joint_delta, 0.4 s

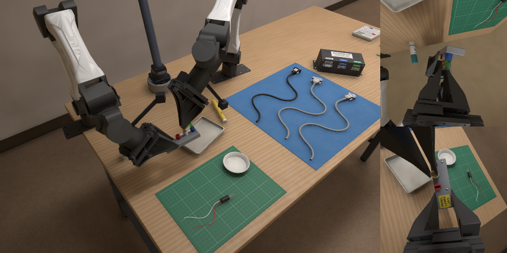R joints 4 -3 131 23 53 106, 387 -139 113, 36 63 -69, 93 -15 34, 33. L joints 48 14 98 18 69 -43, 373 -94 149, 22 -78 -59, 93 -1 36, 9. Camera 846 -346 673, -62 35 -70, 50 86 -1

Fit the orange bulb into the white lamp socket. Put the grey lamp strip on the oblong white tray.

R500500500505509501490 L499505499496495500496
